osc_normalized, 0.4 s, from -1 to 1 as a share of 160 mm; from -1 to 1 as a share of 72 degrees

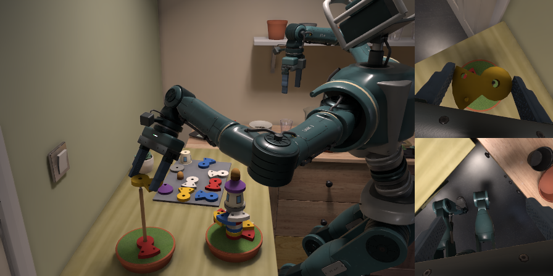R 361 -208 298, 0 0 -100, 0 -100 0, 110. L 379 583 235, 10 57 -82, 98 -18 0, 77. Base. Camera -192 1098 649, 55 -74 -38, -81 -59 -1

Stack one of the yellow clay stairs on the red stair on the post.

[0.000, 0.000, 0.000, 0.000, 0.000, 0.000, -1.00, 0.000, 0.004, -0.216, 0.000, 0.000, 0.000, -0.22, 0.000, 0.000, 0.000]
